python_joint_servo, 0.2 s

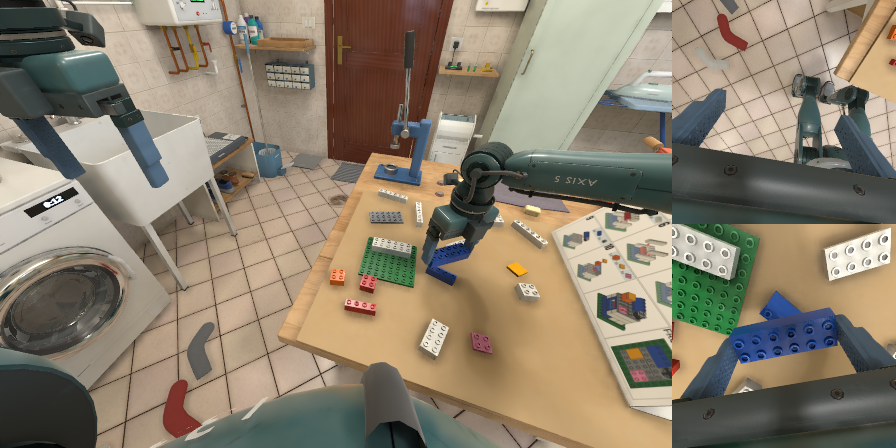R joints 101 34 -111 90 -81 75 27, 507 -167 88, 1 0 -100, 44 -90 0, 94. L joints -6 121 32 113 128 -97 36, 333 328 336, 0 0 -100, 0 -100 0, 110. Torso joints 373. Base. Camera 112 14 488, 74 12 -66, 16 -99 0
right.servo_j([1.760, 0.592, -1.943, 1.566, -1.413, 1.306, 0.463])
right.gripper.move(0.094)
left.servo_j([-0.108, 2.109, 0.555, 1.973, 2.231, -1.701, 0.632])
left.gripper.move(0.110)
torso.move(0.373)
base.move(0.000, 0.000, 0.000)

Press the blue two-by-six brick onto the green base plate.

right.servo_j([1.753, 0.508, -1.938, 1.544, -1.398, 1.294, 0.689])
right.gripper.move(0.085)
left.servo_j([-0.108, 2.107, 0.554, 1.975, 2.230, -1.700, 0.632])
